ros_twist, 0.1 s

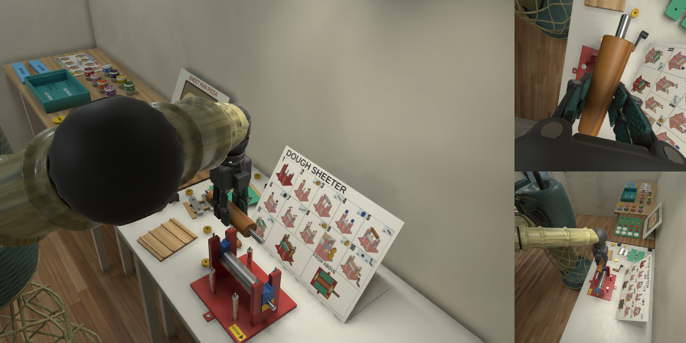R 620 -189 271, 0 0 -100, 97 23 0, 39. Base. Camera 341 -882 913, 36 73 -58, 91 -42 3

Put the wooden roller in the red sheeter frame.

twist: {linear: {x: 0.037, y: -0.116, z: -0.161}, angular: {x: 0.00, y: 0.00, z: 0.00}}
gripper: {position: 0.025}
cmd_vel: {linear: {x: 0.000, y: 0.000}, angular: {z: 0.00}}
